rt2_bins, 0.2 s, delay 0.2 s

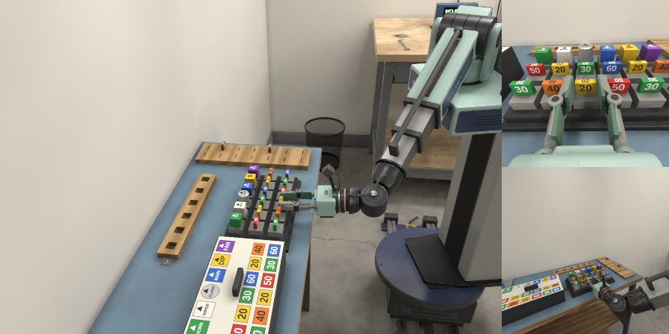R 629 348 885, 97 -23 -9, -23 -97 0, 31. Base. Camera 709 1254 1588, 0 -84 -54, -100 3 -6

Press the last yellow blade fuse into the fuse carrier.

0 134 142 153 152 142 125 141 128 128 128
